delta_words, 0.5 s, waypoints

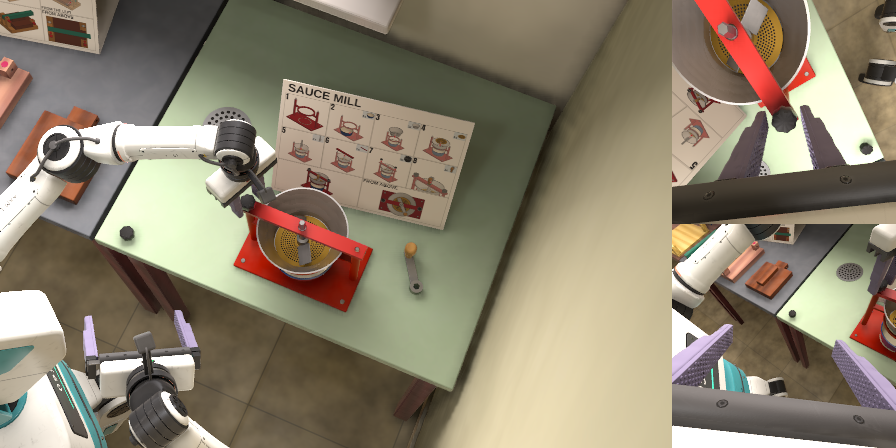R -289 1256 304, -32 67 67, 94 30 15, 128. L -136 1444 590, 0 100 0, -71 0 -70, 42. Base. Camera 1651, 2 94 35, 100 -2 0

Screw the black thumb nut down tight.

R right 0 L ccw 62 B500500500
